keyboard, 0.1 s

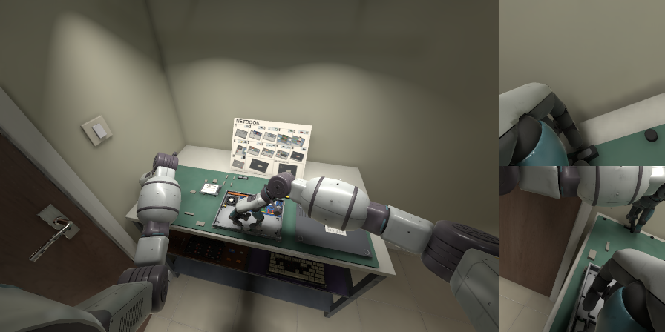R -14 677 402, -6 98 -19, -97 -1 24, 16, tips 24 33 133, 26 84 136, 9 54 93. L -472 708 622, -2 100 8, 100 2 0, 8, tips 24 -38 133, 26 -78 135, 9 -55 93. Base. Head 13 41. Camera 722, 0 65 76, 100 0 0

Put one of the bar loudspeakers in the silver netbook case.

L> f1 x1 thumb 0 -2 0 index 0 3 0
